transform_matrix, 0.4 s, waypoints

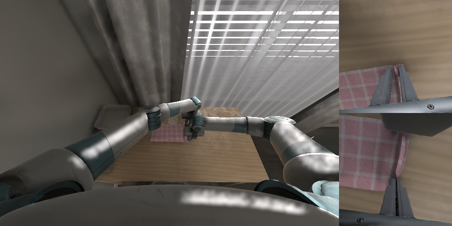R 463 -153 774, 5 5 -100, 0 -100 -5, 2. L 584 -149 777, -4 6 -100, -1 -100 -6, 17. Base. Head 0 54. Camera 129 -3 1591, 58 0 -82, 0 -100 0
right matrix: 0.999 -0.003 0.045 0.463 -0.005 -0.999 0.054 -0.153 0.045 -0.054 -0.998 0.774; gripper: 0.002
left matrix: 0.999 -0.006 -0.036 0.584 -0.004 -0.998 0.056 -0.149 -0.036 -0.056 -0.998 0.777; gripper: 0.017
base: 0.000 0.000 0.000
head: -0.002 0.951

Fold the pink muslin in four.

right matrix: 0.999 -0.001 0.047 0.463 -0.004 -0.999 0.054 -0.153 0.047 -0.054 -0.997 0.772; gripper: 0.004
left matrix: 1.000 -0.004 -0.013 0.585 -0.003 -0.997 0.080 -0.160 -0.014 -0.080 -0.997 0.782; gripper: 0.037
